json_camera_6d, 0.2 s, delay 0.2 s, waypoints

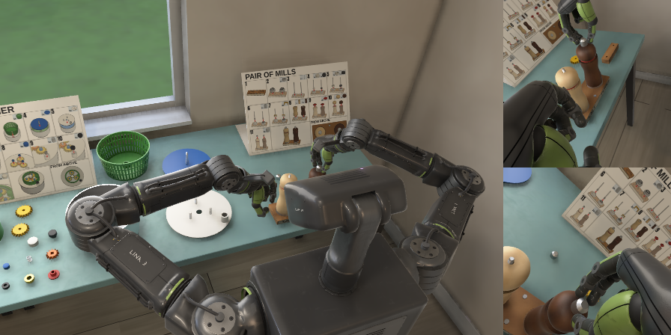R 209 -5 1350, -5 74 67, -40 -63 67, 17, tips 15 31 124, 24 63 125, 6 62 124, -10 41 59, -22 41 52. L 47 107 1166, 30 81 51, -41 59 -69, 13, tips 18 -27 107, 17 -67 108, 6 -44 74, -10 -40 66, -22 -39 59. Base. Camera 1079, 6 -74 -67
{"right": {"position": [0.209, -0.005, 1.350], "rotation": [-0.915, 0.231, -0.330, -0.399, -0.629, 0.667], "gripper": 0.017, "thumb": [0.015, 0.031, 0.124], "index": [0.024, 0.063, 0.125], "middle": [0.006, 0.062, 0.124], "ring": [-0.010, 0.041, 0.059], "little": [-0.022, 0.041, 0.052]}, "left": {"position": [0.047, 0.107, 1.166], "rotation": [0.863, 0.005, -0.505, -0.409, 0.593, -0.694], "gripper": 0.013, "thumb": [0.018, -0.027, 0.107], "index": [0.017, -0.067, 0.108], "middle": [0.006, -0.044, 0.074], "ring": [-0.010, -0.040, 0.066], "little": [-0.022, -0.039, 0.059]}, "base": [0.000, 0.000, 0.000]}

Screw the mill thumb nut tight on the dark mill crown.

{"right": {"position": [0.210, -0.006, 1.352], "rotation": [-0.370, 0.610, -0.701, -0.927, -0.291, 0.236], "gripper": 0.018, "thumb": [0.014, 0.031, 0.124], "index": [0.024, 0.063, 0.125], "middle": [0.006, 0.063, 0.125], "ring": [-0.010, 0.041, 0.064], "little": [-0.022, 0.040, 0.056]}, "left": {"position": [0.047, 0.107, 1.167], "rotation": [0.865, 0.003, -0.502, -0.406, 0.593, -0.696], "gripper": 0.013, "thumb": [0.017, -0.027, 0.106], "index": [0.017, -0.067, 0.108], "middle": [0.006, -0.044, 0.074], "ring": [-0.010, -0.041, 0.065], "little": [-0.021, -0.039, 0.059]}, "base": [0.000, 0.000, 0.000]}
